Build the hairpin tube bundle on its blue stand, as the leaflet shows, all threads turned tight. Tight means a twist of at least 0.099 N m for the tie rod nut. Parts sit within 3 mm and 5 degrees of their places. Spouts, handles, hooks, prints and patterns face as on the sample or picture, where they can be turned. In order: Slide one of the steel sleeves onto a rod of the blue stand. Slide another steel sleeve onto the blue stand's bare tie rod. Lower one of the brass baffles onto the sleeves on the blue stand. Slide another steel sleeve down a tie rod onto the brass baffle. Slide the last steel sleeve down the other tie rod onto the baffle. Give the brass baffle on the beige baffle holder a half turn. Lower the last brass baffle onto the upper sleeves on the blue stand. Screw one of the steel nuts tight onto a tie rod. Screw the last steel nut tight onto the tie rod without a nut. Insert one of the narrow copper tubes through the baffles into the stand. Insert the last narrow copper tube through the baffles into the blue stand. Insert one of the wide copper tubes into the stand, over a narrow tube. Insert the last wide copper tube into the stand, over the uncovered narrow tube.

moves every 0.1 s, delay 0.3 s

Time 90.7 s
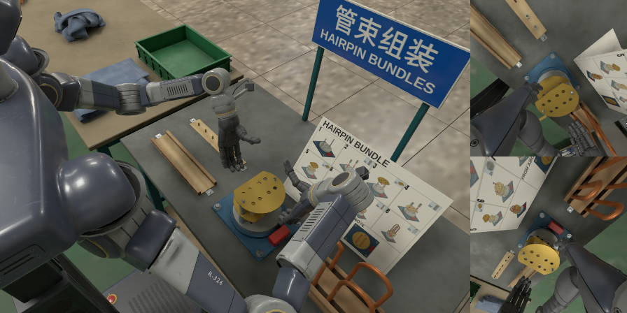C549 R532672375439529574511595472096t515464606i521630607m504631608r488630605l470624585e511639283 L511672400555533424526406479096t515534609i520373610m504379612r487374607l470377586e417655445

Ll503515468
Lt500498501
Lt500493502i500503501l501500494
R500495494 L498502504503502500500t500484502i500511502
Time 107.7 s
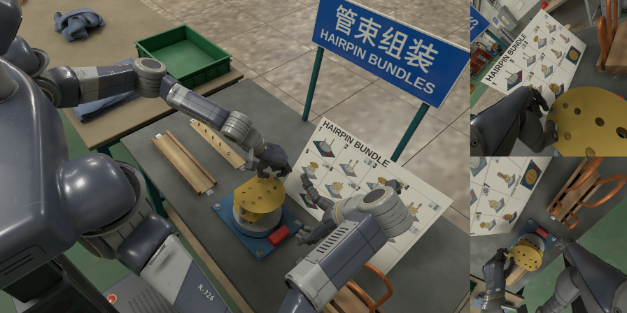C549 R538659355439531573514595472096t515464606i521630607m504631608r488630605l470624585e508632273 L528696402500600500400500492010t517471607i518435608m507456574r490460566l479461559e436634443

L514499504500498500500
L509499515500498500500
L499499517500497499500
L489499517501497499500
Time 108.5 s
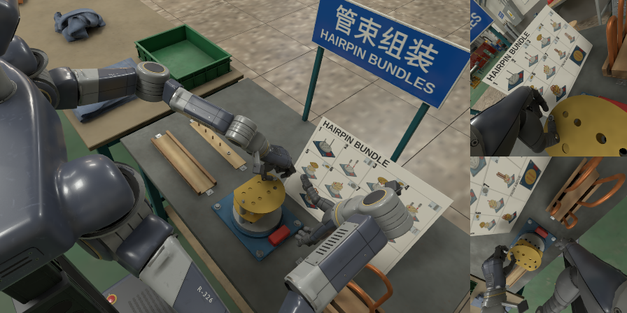C549 R538659354439530573514595472096t515464606i521630607m504631608r488630605l470624585e508632273 L531696402500600501401500484011t518472607i518436608m507456574r490460566l479461559e439634440

L507499484500499500500
L514500492500498500500
L514499505500497500500
L507499515500498500500
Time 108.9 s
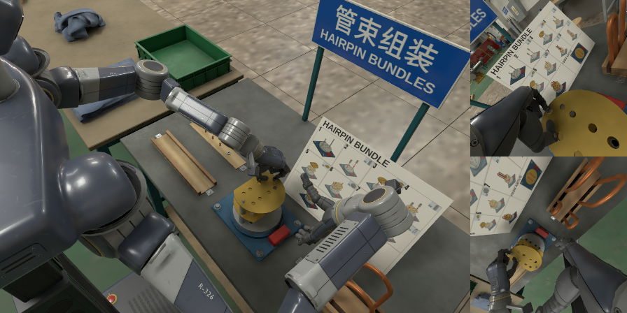C549 R538659355439530573514595472096t515464606i521630607m504631608r488630605l470624585e508632273 L528696399500600500402500479011t517470606i517432609m507456574r490460566l479461559e439634441

L497499517500498499500
L488500517500497499500t498499500
L483500510500497500500t495498499e492500511
L483500495500497500500
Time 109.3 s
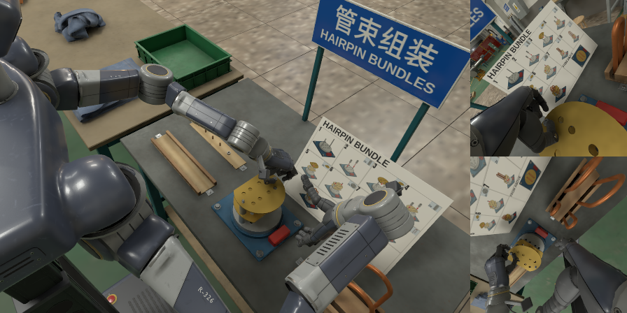C549 R538659354439530573514595472096t515464606i521630607m504631608r488630605l470624585e508632273 L533696398499600500403499477011t519472607i518436608m507456574r490460566l479461559e442634436

L490499486
L500499483500498500500t501500500
L509499485500498500500
L514500493500498501500
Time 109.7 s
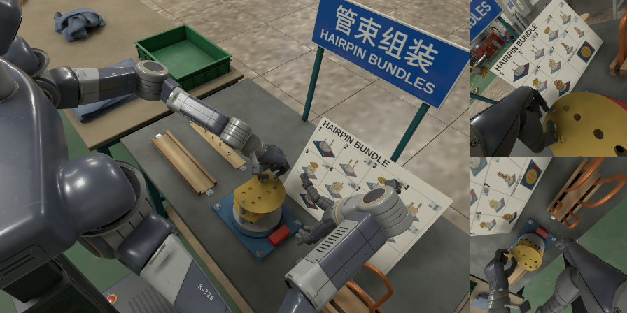C549 R538659355439531573514595472096t515464606i521630607m504631608r488630605l470624585e508632273 L528696401500600500404500472010t517471606i518436608m507456574r490460566l479461559e438634441

L513499506500497500500
L506499515
L496499517500498500500
L486500515500497500500e492499512
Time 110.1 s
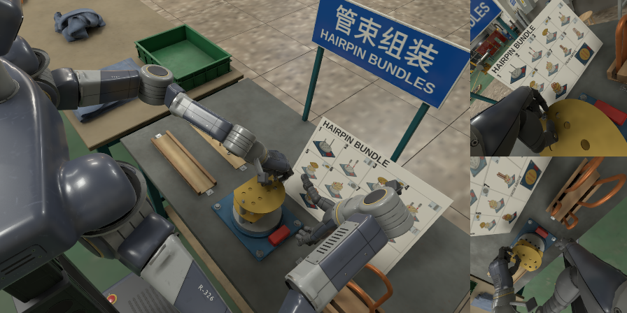C549 R538659354439530573514595472096t515464606i521630607m504631608r488630605l470624585e508632273 L531697397499600500405500469010t518471606i518435608m507456574r490460566l479461559e442634435

L482500508500496500500t495498499
L484500494500497500500t497499499
L491500485500498500500t499500500
L502499483500498500500
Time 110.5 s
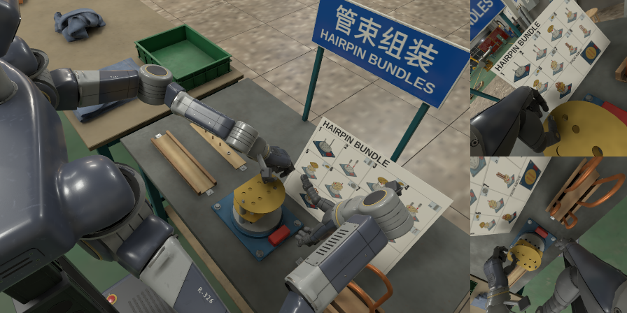C549 R538659354439530573514595472096t515464606i521630607m504631608r488630605l470624585e508632273 L531696401500600500406500465011t520472607i518436608m507456574r490460566l479461559e441634438

L511499486500498500500
L515499495500498500500
L512499508500498500500
L504499516500498499500
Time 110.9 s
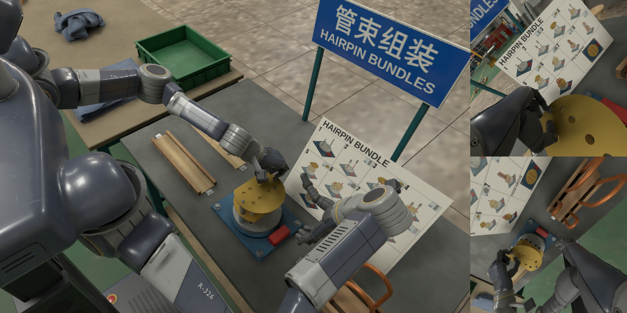C549 R538659355439531573514595472096t515464606i521630607m504631608r488630605l470624585e508632273 L528696399500600500408500461011t517471606i517433609m507456574r490460566l479461559e441635437

L499499515500498499500
L498500513
Lt496498499
Lt494497498
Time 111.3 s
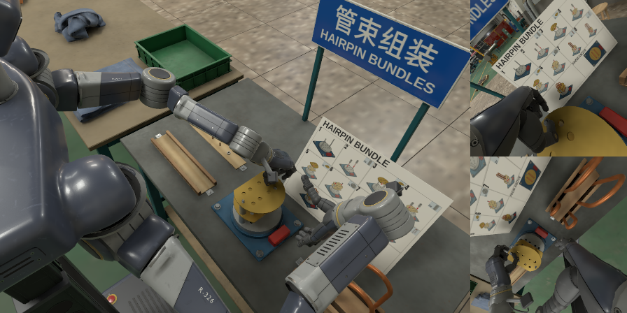C549 R538659354439530573514595472096t515464606i521630607m504631608r488630605l470624585e508632273 L533696399500600500409500458011t519472607i518436608m507456574r490460566l479461559e444634433

Lt493496498
Lt493495497
Lt493494497
L501500506t495494497
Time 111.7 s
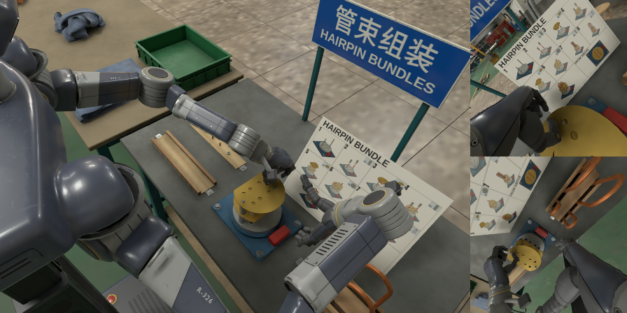C549 R538659354439530573514595472096t515464606i521630607m504631608r488630605l470624585e508632273 L533696400500600500409500458013t522474608i518436608m507456574r490460566l479461559e443634434

L498500505t497494497
L490499505500498500500t499493497e496499507
L484499499500497500500t502495498e495499508
L484498490t503501501e498500502
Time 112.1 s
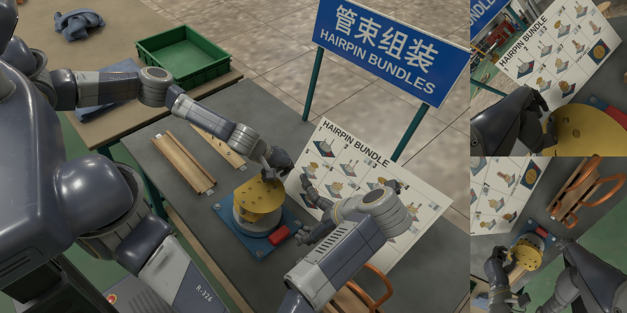C549 R538659354439530573514595472096t515464606i521630607m504631608r488630605l470624585e508632273 L532696401500600500410500457012t515473607i518436608m507456574r490460566l479461559e443635434

L490499484500498500500t503503502
L501499485500497500500
L510500488500498500500t501502500
L515500496500498500500t501501500
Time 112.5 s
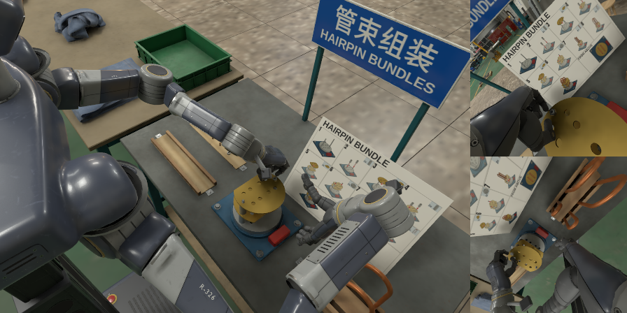C549 R539659355439530573514595472096t515464606i521630607m504631608r488630605l470624585e508632273 L528696401500600500411500455006t515467605i518436608m507456574r490460566l479461559e441635437

L513500508500498500500
L504499516500498500500
L493499516500497500500
L484499513500497500500
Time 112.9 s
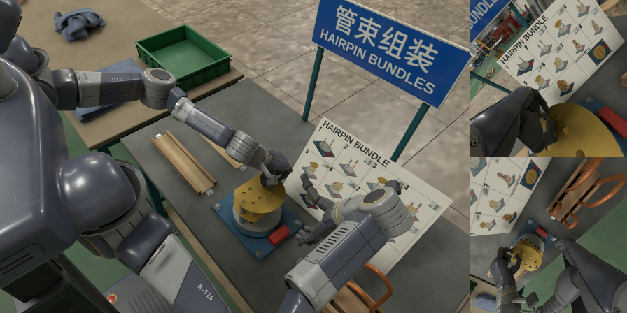C549 R538659354439530573514595472096t515464606i521630607m504631608r488630605l470624585e508632273 L531696397500600500413500451010t517470606i518435608m507456574r490460566l479461559e445634431

L482500506500497500500t496497499e494501510
L485500492500497500500e500500501
L493500484500497500500t499500500e506500491
L505499483500498500500e510498484
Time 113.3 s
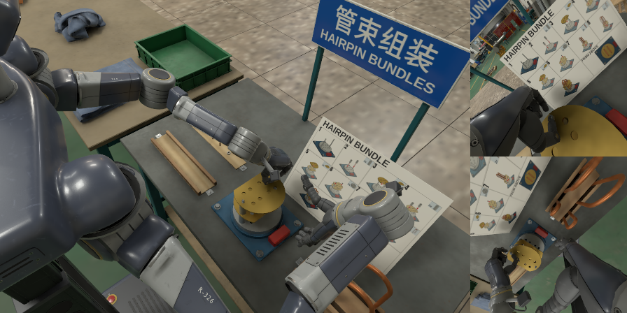C549 R538659354439530573514595472096t515464606i521630607m504631608r488630605l470624585e508632273 L530696402500600500415500448011t519472607i518436608m507456574r490460566l479461559e443635434

L512499488500498500500t500501500i500501500
L515500497500498500500
L511499510500498500500
L502498517500498499500
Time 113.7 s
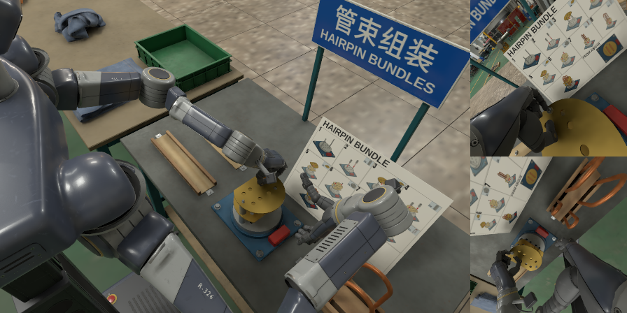C549 R538659355438531573514595472096t515464606i521630607m504631608r488630605l470624585e508632273 L528696398500600500417500444011t517470606i517433609m507456574r490460566l479461559e444634432

L492499516500497499500
L483500512500497500500
L481501504500497500500t496498499
L486500490500497500500
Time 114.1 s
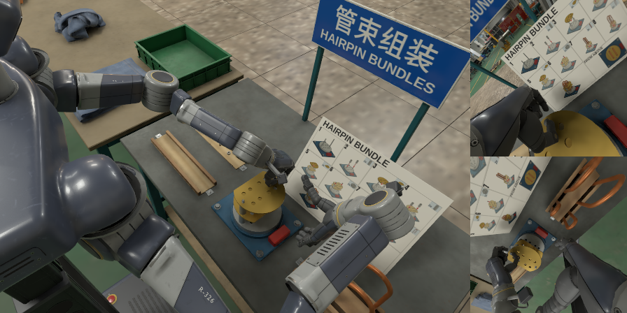C549 R539659354439530573514595472096t515464606i521630607m504631608r488630605l470624585e508632273 L533696399500600500419500441011t519472607i517435608m507456574r490460566l479461559e446634429

L495500483t500499500e508498489
L506500484500498500500e511495484
L513499490500498500500
L515499499500498500500
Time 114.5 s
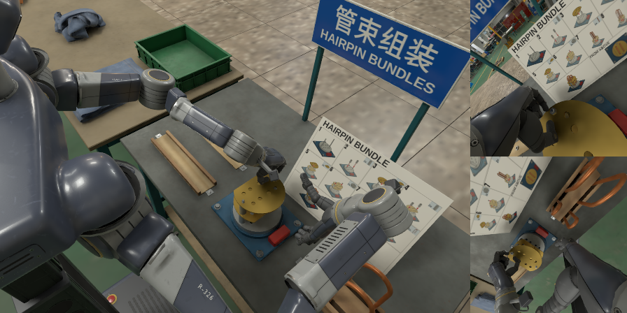C549 R538659355439531573514595472096t515464606i521630607m504631608r488630605l470624585e508632273 L527696400500600500422500438010t517471606i517435608m507456574r490460566l479461559e444636432

L510499511500498500500
L500499518500497500500
L490499516
L483500510500497500500
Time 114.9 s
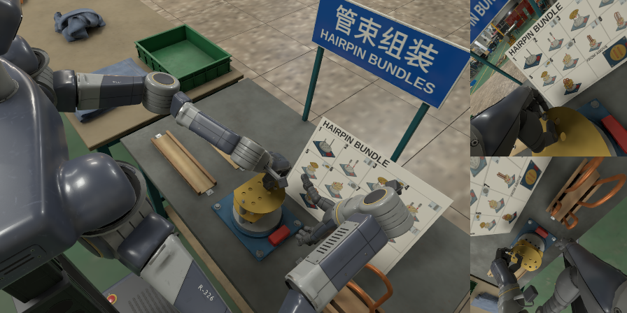C549 R539659354439530573514595472096t515464606i521630607m504631608r488630605l470624585e508632273 L532697397500600501424500435010t517471606i517435608m507456574r490460566l479461559e448634426

L482501502500497500500t496498499
L487500489500498500500
L496499484500497500500
L507499485500497500500
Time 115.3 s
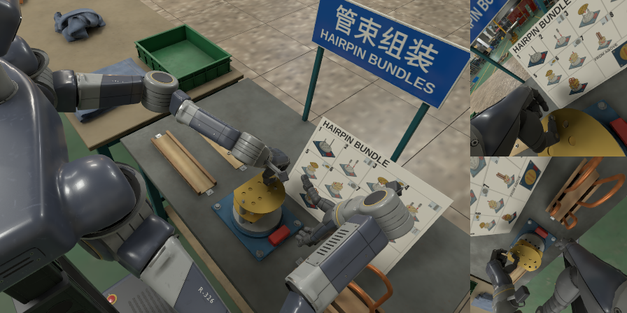C549 R538659354439530573514595472096t515464606i521630607m504631608r488630605l470624585e508632273 L530696402500600500427500432011t519472607i517435608m507456574r490460566l479461559e446635429

L514500491500498500500
L514500501500498500500e509493487
L509499512500498499500i500502499
L499499518500498499500
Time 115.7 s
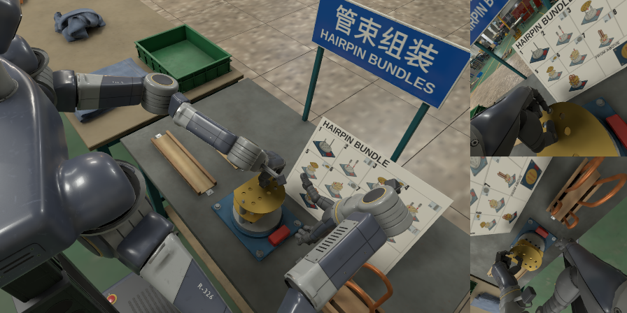C549 R538659355439531573514595472096t515464606i521630607m504631608r488630605l470624585e508632273 L528696398500600500430500429011t517471606i517433609m507456574r490460566l479461559e447635426

L489499515500498500500
L482500509501497500500
L485499502500497500500i500499500
L497498494
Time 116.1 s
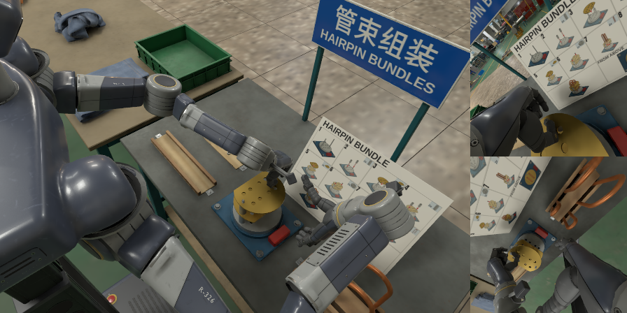C549 R539659354439530573514595472096t515464606i521630607m504631608r488630605l470624585e508632273 L533697400500600500432500427011t519472607i518436608m507456574r490460566l479461559e448634425

L505497493
L504497494
hold
L498499500
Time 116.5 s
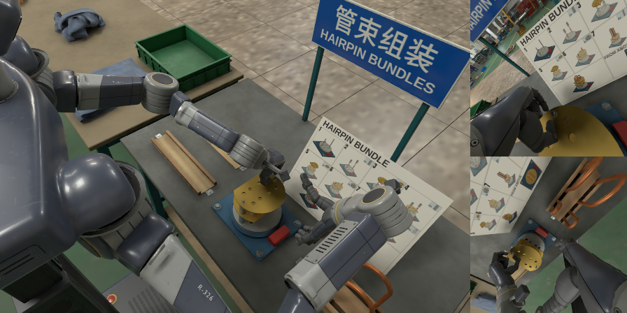C549 R538659355439531573514595472096t515464606i521630607m504631608r488630605l470624585e508632273 L528696401500600500434500424010t517471607i518435608m507456574r490460566l479461559e447635427

Li500501500
hold
hold
L499499500501484500500
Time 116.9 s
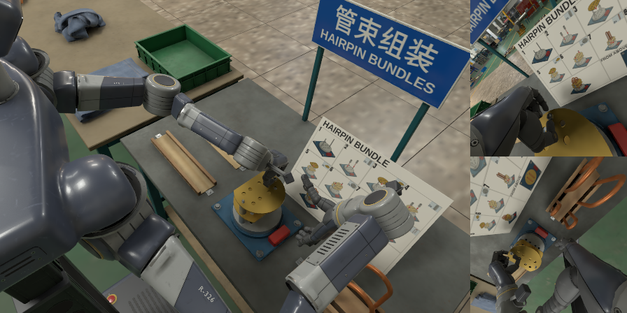C549 R538659354439530573514595472096t515464606i521630607m504631608r488630605l470624585e508632273 L530696399500600500434500425010t517471606i518435608m507456574r490460566l479461559e448634425

L499499499501469500500
L498499498500464499500e517492455
L498499499500466499500
L498500500500479500500
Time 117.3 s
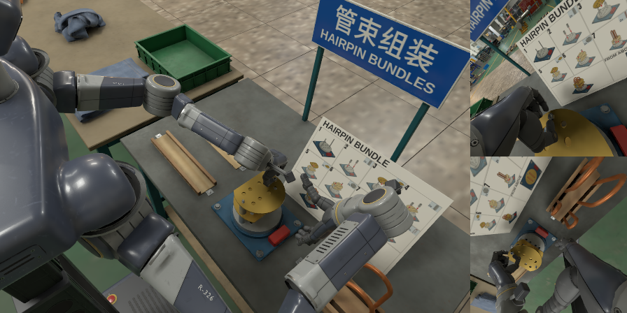C549 R538659355439531573514595472096t515464606i521630607m504631608r488630605l470624585e508632273 L530696400500600500442500419010t517470606i518436608m507456574r490460566l479461559e449634422

L496502500500493500500
L497501502
hold
hold
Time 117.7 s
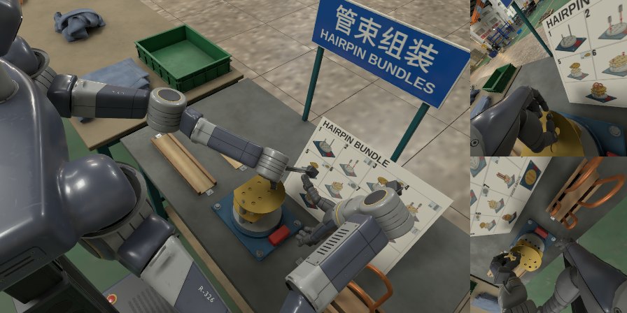C549 R539659354439530573514595472096t515464606i521630607m504631608r488630605l470624585e508632273 L530696399500600500484500401010t517470606i518436608m507456574r490460566l479461559e455631405

hold
hold
hold
Lt500495500i500505500
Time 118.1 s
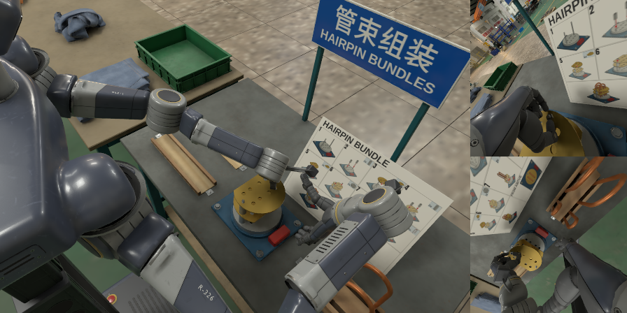C549 R538659355439530573514595472096t515464606i521630607m504631608r488630605l470624585e508632273 L530697399500600500485500401010t517470606i518436608m507456574r490460566l479461559e455632405

hold
Li501505500
Lt501502500i501505500
Li501505500
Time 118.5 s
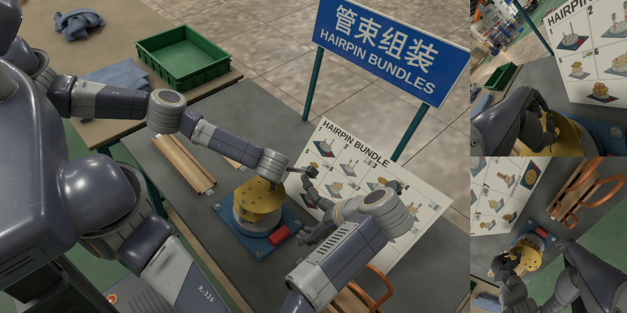C549 R538659354439530573514595472096t515464606i521630607m504631608r488630605l470624585e508632273 L530697399500600500484500401008t517470606i518437608m507456574r490460566l479461559e455632405

Lt500498498i500503498
Lt501489495i501507495m500500498r500499498l500500498
Lt501487494i502509494m500500497r500500497
Li502510494m500500497r500500497l501500497
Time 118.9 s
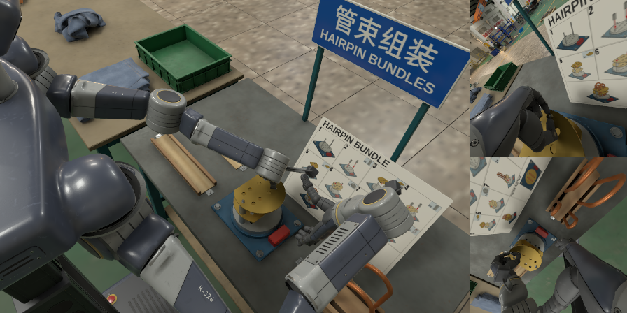C549 R538659354439530573514595472096t515464606i521630607m504631608r488630605l470624585e508632273 L530697399500600500484500401005t518469607i519442608m507456574r490460566l479461559e455632405

Lt501487493i502512493m500500497r500500497
L498501500m500500497r500500497l501499498
Lm500500497r500500497l500499498
L498502501500508500500i503513492m500500497r500500497l500500498
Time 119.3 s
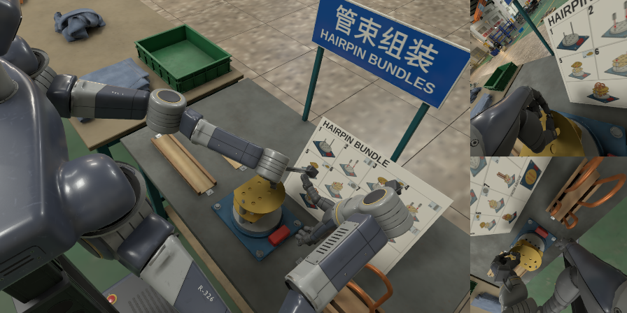C549 R538659354439530573514595472096t515464606i521630607m504631608r488630605l470624585e508632273 L530697399500600500484500401003t518467606i519442608m507456571r490460563l479461557e455632405

L499503501500521500500t501485492i503515491m500500497l500500498
L499503501500530500500t502483491i504516490m500500497r500499497l500499498
L499503501500533501500t502482490i504517489m500500497l500499498e486505538
L499503501500534501500m500499498
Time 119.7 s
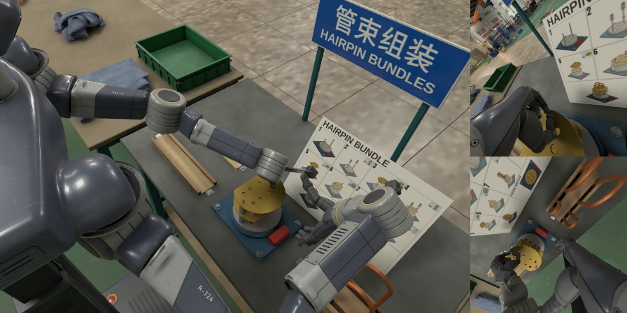C549 R538659354439530573514595472096t515464606i521630607m504631608r488630605l470624585e508632273 L530697399500600501480501402003t518467606i518442608m507456567r490460560l479460554e454632407

L499503501500534501500r499499499l500499499
L499503501500533500500e484502531
L499503501500533500500
L499503501500534500500r500498499
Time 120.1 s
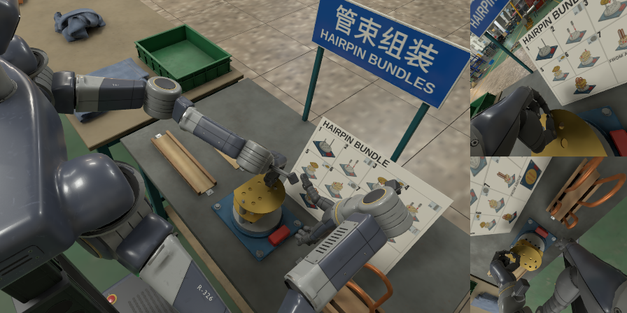C549 R538659354439530573514595472096t515464606i521630607m504631608r488630605l470624585e508632273 L530697399500600501437501422003t518467606i518442608m507456563r490459557l478459552e449634423

L499503500500534501500e486499521
L499502499500526500500
L499502499500513500500
hold
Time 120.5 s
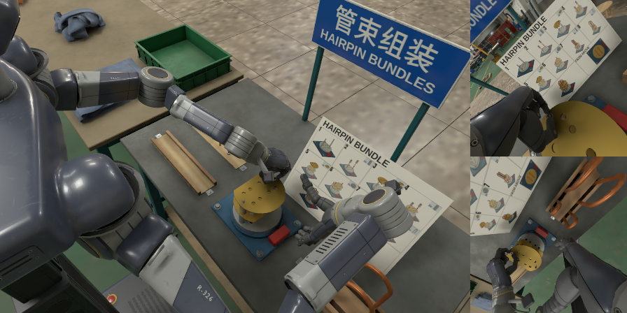C549 R538659354439530573514595472096t515464606i521630607m504631608r488630605l470624585e508632273 L530697400501600501407501462003t519467606i518442608m507455563r490458556l478458551e442635436

Lt500484491
hold
Lt500492496i502509495
L499501498t500500501i500501500
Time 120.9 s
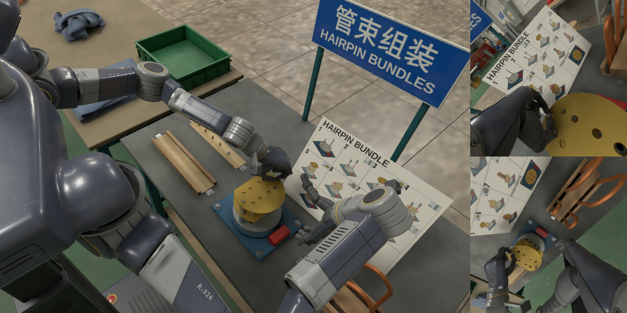C549 R538659354439530573514595472096t515464606i521630607m504631608r488630605l470624585e508632273 L531697400500600501401500485002t519466606i518442608m507455563r490457556l478458551e439634440

Lt500502500i500499500
L498500499t500503502i499497500
L498499499t500504501i499496500
L498498500t499505500i499494500m500501503r500501502l500501501
L498495500t499502499m500501506r500503503l500500503
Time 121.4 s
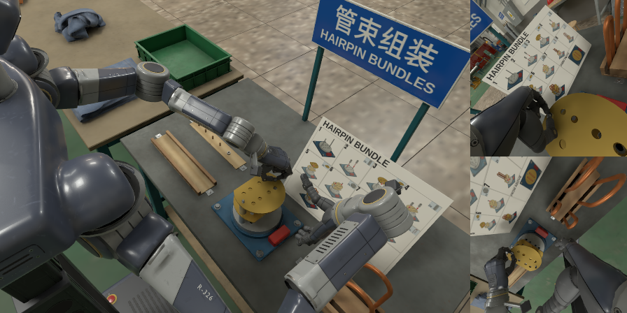C549 R538659354439530573514595472096t515464606i521630607m504631608r488630605l470624585e508632273 L531697400500600501401500485003t519467606i518442608m507455563r490457556l478458551e439634440

L498492500m500500506r500501505l500501503
L499493500m500500506r500501504l501502506
L499496500m499500505
Lt499500500r500500502l500500503
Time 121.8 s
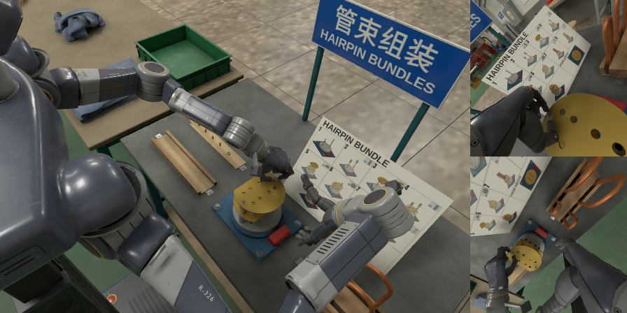C549 R538659354439530573514595472096t515464606i521630607m504631608r488630605l470624585e508632273 L531696400500600501401500485011t518472606i518436608m507456566r490458558l478459552e439634440

Lm500500502r500500502l500500502
Lr500500502
Lr500500502
Lr500500502
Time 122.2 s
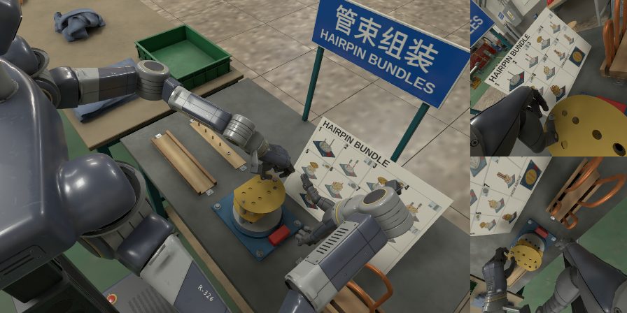C549 R538659354439530573514595472096t515464606i521630607m504631608r488630605l470624585e508632273 L531694400500600501401500485011t518471606i517435608m506456573r490459562l478460558e439633440

L498501500499500500500t500499501i500501500r500500502
L498503500
L498504501499493500500t500499500
L497502501500480500500e508500489
L497500500500470500500
L498498500500467500500
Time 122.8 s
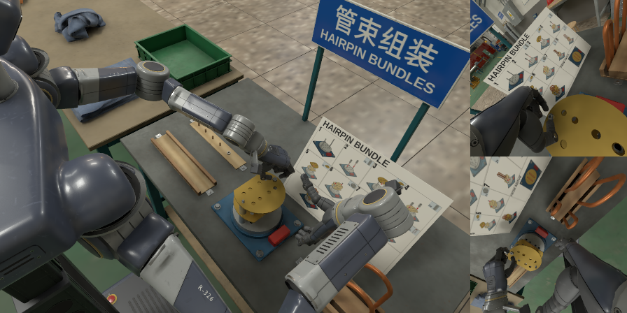C549 R538659354439530573514595472096t515464606i521630607m504631608r488630605l470624585e508632273 L531695399500600500401500485010t517470607i517435608m506456574r490459566l478461559e439634440

L498499499500468500500
L498499499501468500500e517497470
L497499500501468500500
L498499500500468500500
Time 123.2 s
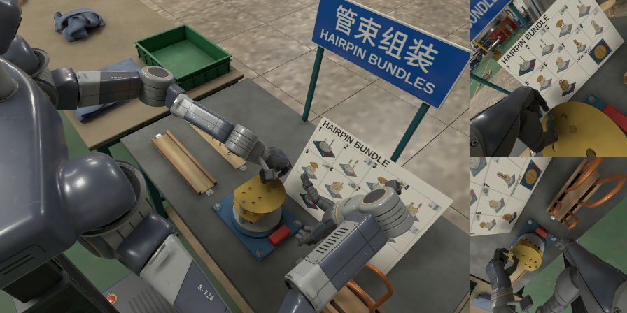C549 R538659354439530573514595472096t515464606i521630607m504631608r488630605l470624585e508632273 L530696400500600499414499448009t517470606i517435608m506456574r490459566l478461559e443635433

L498501500500475500500
L498502500500488500500
hold
hold
